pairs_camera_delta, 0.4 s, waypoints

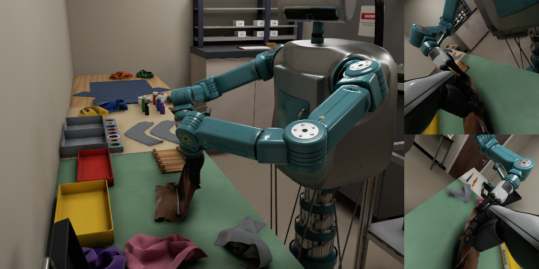R -36 92 1280, 1 96 27, 10 27 -96, 0, tips 16 42 123, 21 55 125, 4 54 124. L -19 133 1155, 0 94 34, 10 34 -94, 0, tips 15 -42 123, 21 -55 125, 4 -54 124. Base. Camera 589, 0 -95 -31

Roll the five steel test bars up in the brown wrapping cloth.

R: position x=+0 y=+0 z=+0 rotation rx=+0.0 ry=+0.0 rz=+0.1 thumb thumb_x=+1 thumb_y=+8 thumb_z=-3 index index_x=-1 index_y=-6 index_z=-2 middle middle_x=+0 middle_y=+0 middle_z=+0 | L: position x=+0 y=+0 z=+0 rotation rx=+0.0 ry=+0.0 rz=+0.0 grip=+1 thumb thumb_x=+1 thumb_y=-8 thumb_z=-3 index index_x=-1 index_y=+7 index_z=-2 middle middle_x=+0 middle_y=+1 middle_z=+0
